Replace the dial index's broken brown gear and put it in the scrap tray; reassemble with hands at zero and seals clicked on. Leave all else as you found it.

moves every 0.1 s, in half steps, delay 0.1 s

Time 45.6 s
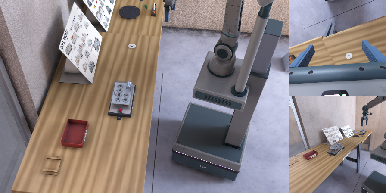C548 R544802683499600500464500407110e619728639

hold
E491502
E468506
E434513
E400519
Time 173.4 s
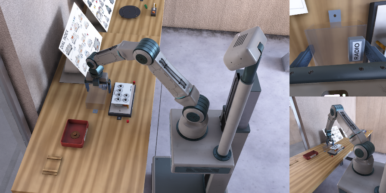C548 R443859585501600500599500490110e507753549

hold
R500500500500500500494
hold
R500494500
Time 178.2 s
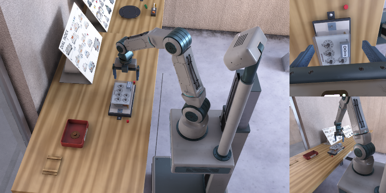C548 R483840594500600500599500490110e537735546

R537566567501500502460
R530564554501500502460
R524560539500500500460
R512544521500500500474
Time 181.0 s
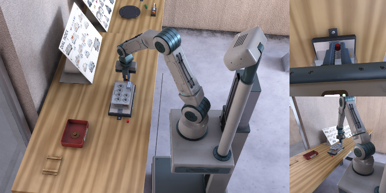C548 R479853598500600500599500490012e528740550

R492510493
R499506498
hold
hold
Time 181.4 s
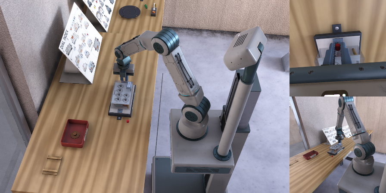C548 R478855597500600500599500490012e527741550

hold
R501504502
R501510502
R503514501
R502512499
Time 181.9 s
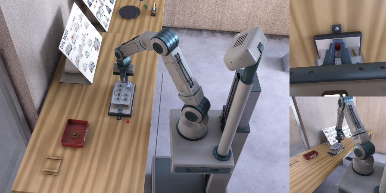C548 R478857597500600500599500490012e526741551

R500508500
hold
hold
hold
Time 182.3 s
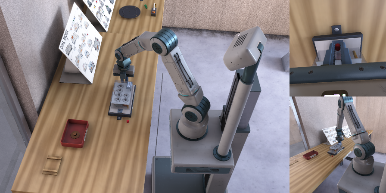C548 R478858597500600500599500490012e526741551

R500510500
R500520500
R500526500
R500528500
R500530500
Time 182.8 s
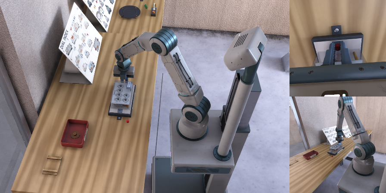C548 R478859597499600500599501490012e525742552

hold
hold
hold
R500510500
R500496500
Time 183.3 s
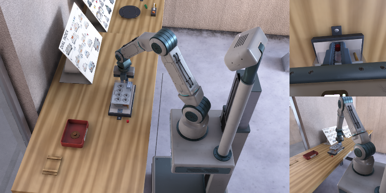C548 R478860597499600500599501490012e525742552

R500494500
hold
hold
R500494500500500500514
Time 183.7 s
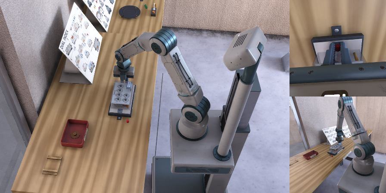C548 R478860597500600500599500490012e525742552

hold
hold
hold
R500486500
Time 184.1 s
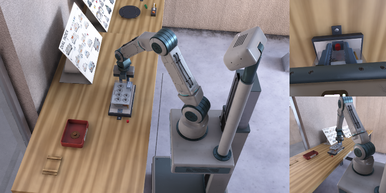C548 R478859597500600500599500490026e525742552

R500462500
R500434500
R502412499
R503412480
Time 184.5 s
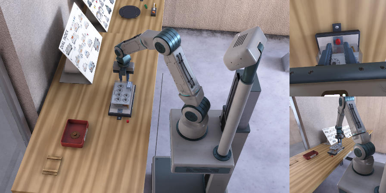C548 R478846597500600500599500490026e531738548

R504428450
R506458424
R507488409
R508510402
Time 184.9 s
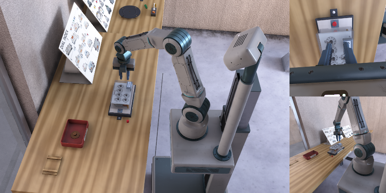C548 R479837584500600500599500490026e540733540

R509520399
R510522401
R511524403
R510526401
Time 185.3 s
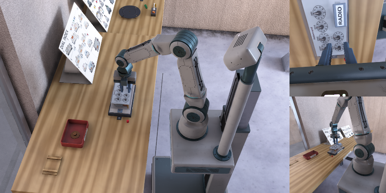C548 R482842560500600500599500490026e546731533

R509530404
R509538408
R507548414
R507556430500500500500
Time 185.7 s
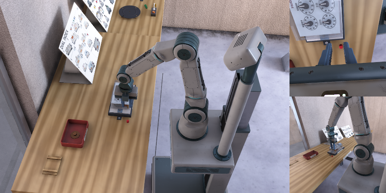C548 R483850541500600500599500490026e546730530

R504558457
R501546481
R501524493
hold
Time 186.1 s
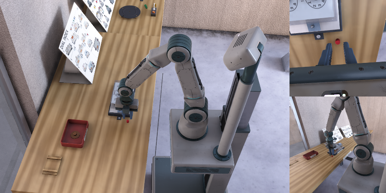C548 R484858537500600500599500490026e539732529

hold
hold
R500516500
R500534500
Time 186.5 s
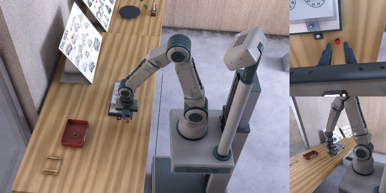C548 R484859537500600500599500490026e538732529

R498538501
R500532500
R502518499
hold
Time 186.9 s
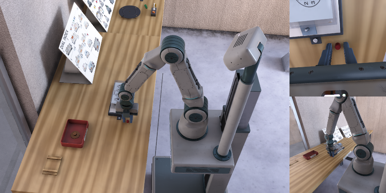C548 R484866537500600500599500490026e532735530

hold
hold
R500500500500500500474
hold
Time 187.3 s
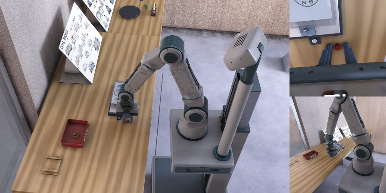C548 R484866537500600500599500490012e532735530

hold
hold
R496486505
R489462513
R478442530
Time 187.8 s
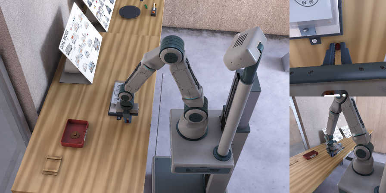C548 R483862538500600500599500490012e535734530

R462438551
R455454559e495502507
R459484554
R474506535
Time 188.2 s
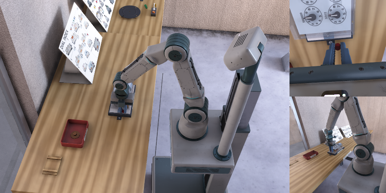C548 R476853548500600500599500490012e535733532

R486512517
R497508504
hold
hold
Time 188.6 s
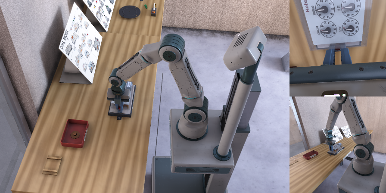C548 R473855551500600500599500490012e533734533

R500500500
hold
R500502500
R499508498
R499512498
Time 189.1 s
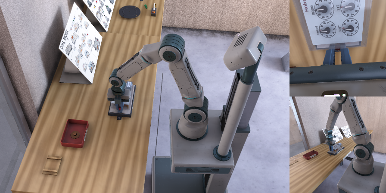C548 R473856551500600500599500490012e532735533

R499514498
R500512500
hold
hold
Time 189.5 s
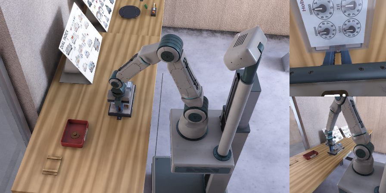C548 R473858551500600500599500490012e530735533

hold
R500510500
R500520500
R500526500
R500530500
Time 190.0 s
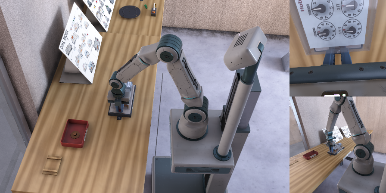C548 R473859551499600500599501490012e529736534

R500532500
hold
hold
R500512500
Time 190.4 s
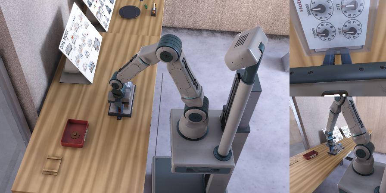C548 R473860551499600500599501490012e529736534

R500498500
R500494500
hold
hold
R500494500500500500514
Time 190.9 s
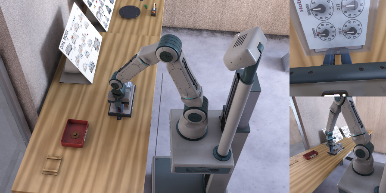C548 R473860551500600500599500490012e530736534

hold
hold
hold
R500496500
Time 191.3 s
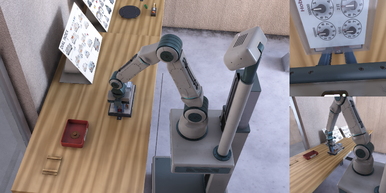C548 R473859551500600500599500490026e530736534

R500472500
R500444500
R501418502
R501404506
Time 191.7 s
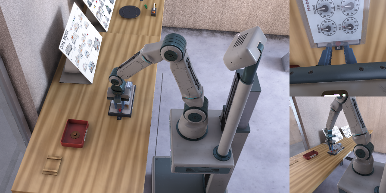C548 R473849551500600500599500490026e537733532

R507402526
R516410546
R522418561
R523422567499500498540
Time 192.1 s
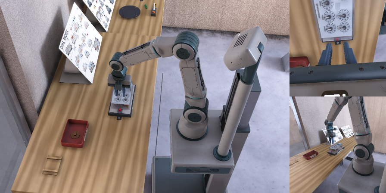C548 R476827561499600500599501490029e549730531

R526426572499500498540
R526436572500500500526
R521470559
R514506542
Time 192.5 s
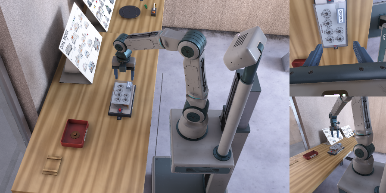C548 R481817573499600500599501490070e553729532

R507518521
hold
hold
R500500500
